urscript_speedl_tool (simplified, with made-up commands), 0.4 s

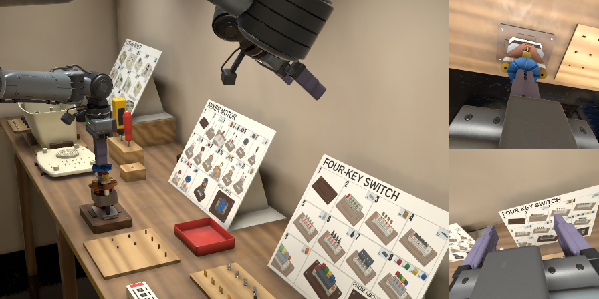R 153 244 1173, 66 65 37, 42 9 -90, 94. L -340 540 1578, 0 100 0, 45 0 -89, 3. Base. Camera 720, 0 31 95, 100 0 0

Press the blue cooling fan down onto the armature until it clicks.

right: speedl(in_tool([0.000, 0.000, 0.000, 0.00, 0.00, 0.00]), a=5)
right: rq_move(0)
left: speedl(in_tool([0.001, 0.000, -0.053, 0.01, 0.00, 0.00]), a=5)
left: rq_move(238)
set_base([0.000, 0.000, 0.000])
